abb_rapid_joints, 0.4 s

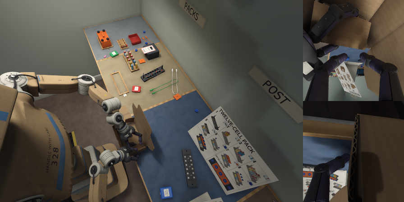R joints 23 16 -77 100 54 -71 -70, 418 -110 874, 67 3 -74, -7 100 -2, 45, tips 0 -15 146, 0 46 146. L joints 63 4 -78 79 -48 -27 -14, 429 -99 959, 27 -59 -76, 91 42 0, 25, tips 0 21 146, 0 -20 147. Torso joints 602. Base. Camera 382 -319 1869, 24 44 -86, 90 -43 3
T_ROB_R: MoveAbsJ [22.7,15.6,-76.8,99.8,54.2,-71.1,-70.0], vmax, fine, tool0;
T_ROB_R: g_MoveTo 44.8;
T_ROB_R: Set_thumb [0.0,-15.1,146.5];
T_ROB_R: Set_index [0.0,46.3,146.3];
T_ROB_L: MoveAbsJ [62.5,4.2,-77.8,79.4,-48.5,-26.8,-14.4], vmax, fine, tool0;
T_ROB_L: g_MoveTo 25.0;
T_ROB_L: Set_thumb [0.0,21.3,145.7];
T_ROB_L: Set_index [0.0,-20.3,146.7];
Set_torso [601.9];
Set_base [0.0,0.0,0.0];

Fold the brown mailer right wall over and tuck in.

T_ROB_R: MoveAbsJ [22.2,15.6,-76.5,99.6,53.7,-70.3,-69.6], vmax, fine, tool0;
T_ROB_R: g_MoveTo 15.3;
T_ROB_R: Set_thumb [0.0,17.4,126.8];
T_ROB_R: Set_index [0.0,-9.9,127.4];
T_ROB_L: MoveAbsJ [62.5,4.2,-77.9,79.3,-48.4,-26.8,-14.5], vmax, fine, tool0;
T_ROB_L: g_MoveTo 25.3;
T_ROB_L: Set_thumb [0.0,21.4,145.7];
T_ROB_L: Set_index [0.0,-20.7,146.8];
Set_base [0.1,-0.2,0.0];
